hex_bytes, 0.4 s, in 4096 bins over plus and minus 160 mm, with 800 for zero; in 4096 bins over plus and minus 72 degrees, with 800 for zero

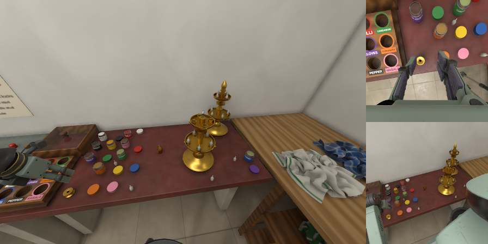R -465 430 258, 1 94 35, 100 -1 -2, 49. Base. Camera 563, 0 58 82, 100 0 0

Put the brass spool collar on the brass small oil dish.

6C26D8A9E8077FA7F2980800800800
